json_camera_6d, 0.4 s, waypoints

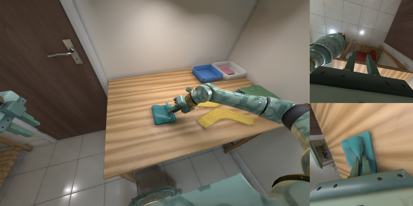R 89 49 589, -65 45 61, 76 32 57, 7. L -416 86 347, 0 65 76, -25 -73 63, 30. Base. Head -14 49. Camera 509, 0 -66 -75
{"right": {"position": [0.089, 0.049, 0.589], "rotation": [-0.061, -0.830, 0.555, 0.756, 0.324, 0.568], "gripper": 0.007}, "left": {"position": [-0.416, 0.086, 0.347], "rotation": [-0.967, 0.194, -0.162, -0.253, -0.735, 0.629], "gripper": 0.030}, "base": [0.000, 0.000, 0.000], "head": [-0.251, 0.851]}

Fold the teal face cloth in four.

{"right": {"position": [0.089, 0.049, 0.589], "rotation": [-0.061, -0.829, 0.555, 0.756, 0.325, 0.569], "gripper": 0.030}, "left": {"position": [-0.416, 0.086, 0.347], "rotation": [-0.967, 0.194, -0.162, -0.253, -0.735, 0.629], "gripper": 0.030}, "base": [0.000, 0.000, 0.000], "head": [-0.252, 0.851]}
